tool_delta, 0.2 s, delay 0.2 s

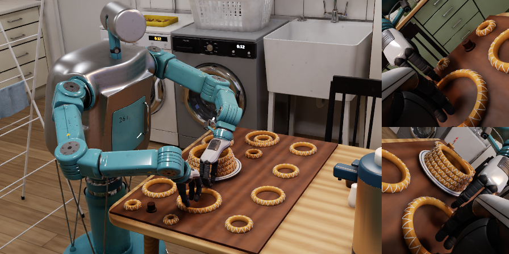R -47 828 1406, 4 100 7, 49 -8 87, 19, tips 15 30 125, 21 64 126, 4 64 126. L 16 827 1516, -4 100 -6, 50 7 86, 18, tips 15 -30 124, 21 -64 125, 4 -63 125. Base. Camera 881, -2 39 92, 100 5 0

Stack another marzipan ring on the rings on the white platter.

R505497518500500500499t500500500i500500500m500500500 L504501519500500500499t500500500i500500500m500500500 B500500500
